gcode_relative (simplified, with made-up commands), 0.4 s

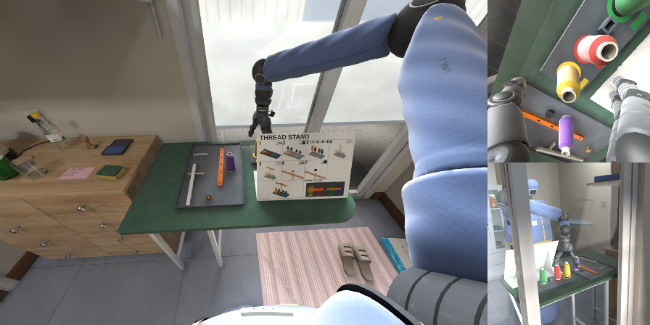R 845 -250 113, -1 1 -100, -93 -37 1, 152, tips 0 -91 177, 15 90 178, -15 91 178. Base. Camera 139 -22 637, 72 -14 -68, -19 -98 0

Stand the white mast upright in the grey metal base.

G91 G1 X-3.0 Y28.2 Z11.3 A0.1 B0.1 C4.7 S131.5
M100 (thumb) 0.0 15.2 -0.1
M100 (index) 0.0 -17.4 0.2
M100 (middle) 0.0 -16.0 0.0
